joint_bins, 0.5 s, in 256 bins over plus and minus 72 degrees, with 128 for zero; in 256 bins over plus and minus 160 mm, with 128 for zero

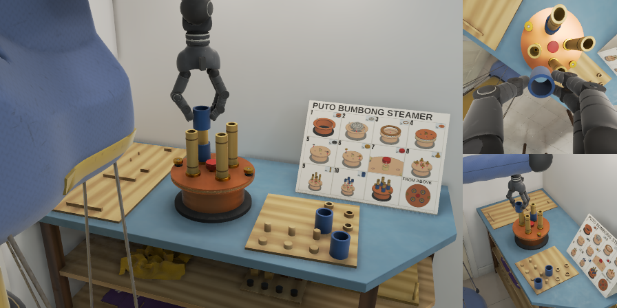R joints 103 25 -114 122 -69 1 -128, 598 -51 316, 0 -1 -100, 68 -74 1, 38, tips 0 -30 176, 15 30 178, -15 31 178. Torso joints 904. Base. Camera -396 -613 696, 83 39 -40, 43 -90 0

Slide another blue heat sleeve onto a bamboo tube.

126 123 127 125 130 127 117 40 128 128 128 128 128 128 128 128 128 128 128 128 128
